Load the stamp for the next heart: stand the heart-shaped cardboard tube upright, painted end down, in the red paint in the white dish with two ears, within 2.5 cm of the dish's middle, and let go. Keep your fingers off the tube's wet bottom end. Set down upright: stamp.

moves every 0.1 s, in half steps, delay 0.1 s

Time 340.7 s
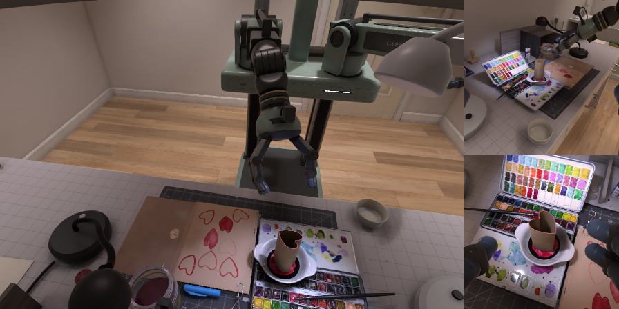C540 R526590335512565425402497482079t500451646i512547647m488548647e520553406 L630562366411515457456496590126t500575645i512426647m488426647e670556413

done
